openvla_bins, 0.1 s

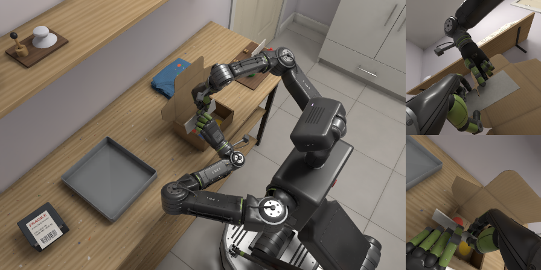R 4 -107 1329, 15 65 75, -76 -41 50, 4, tips 15 36 124, 24 55 126, 6 55 126, -10 40 66, -22 39 59. L -22 -65 1331, -70 -45 55, 17 65 74, 32, tips 15 -15 109, 16 -79 109, 6 -45 64, -10 -42 57, -22 -42 52. Base. Camera 2015, 3 -57 -82

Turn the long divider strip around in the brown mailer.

128 128 128 128 128 128 0 128 129 128 128 128 128 128 128 128 128 128 128 128 128 128 128 128 128 128 128 128 44 128 128 128 128 128 128 128 128 128 128 128 128 128 128 128 128 128 128
